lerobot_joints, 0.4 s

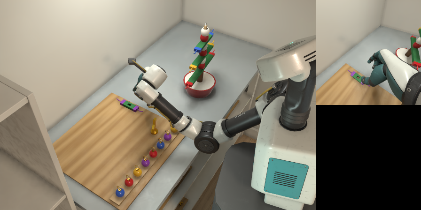R joints 43 -5 92 -42 -93 85, 618 -302 160, 54 1 -84, 3 -100 0, 33, tips 15 13 124, 15 80 125, 6 43 74, -10 40 66, -22 39 59. Torso joints 247. Base. Camera 153 651 1074, 26 -66 -70, -93 -36 0
{"j1.pos": 43.1, "j2.pos": -5.3, "j3.pos": 92.1, "j4.pos": -41.6, "j5.pos": -93.2, "j6.pos": 85.5, "grip.pos": 35, "thumb_x.pos": 15.3, "thumb_y.pos": 13.3, "thumb_z.pos": 124.3, "index_x.pos": 15.4, "index_y.pos": 79.7, "index_z.pos": 125.4, "middle_x.pos": 6.1, "middle_y.pos": 43.3, "middle_z.pos": 74.0, "ring_x.pos": -9.6, "ring_y.pos": 39.9, "ring_z.pos": 65.5, "little_x.pos": -21.6, "little_y.pos": 38.9, "little_z.pos": 59.1, "t1.pos": 247.4, "forward.pos": 0.0, "left.pos": 0.0, "turn_left.pos": 0.0}

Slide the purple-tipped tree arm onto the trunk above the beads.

{"j1.pos": 42.8, "j2.pos": -8.9, "j3.pos": 76.8, "j4.pos": -51.3, "j5.pos": -91.1, "j6.pos": 105.7, "grip.pos": 34, "thumb_x.pos": 15.4, "thumb_y.pos": 13.4, "thumb_z.pos": 124.3, "index_x.pos": 15.4, "index_y.pos": 79.6, "index_z.pos": 125.5, "middle_x.pos": 6.1, "middle_y.pos": 43.3, "middle_z.pos": 74.2, "ring_x.pos": -9.6, "ring_y.pos": 39.9, "ring_z.pos": 65.7, "little_x.pos": -21.5, "little_y.pos": 38.9, "little_z.pos": 59.1, "t1.pos": 247.4, "forward.pos": -0.2, "left.pos": 0.2, "turn_left.pos": 0.0}
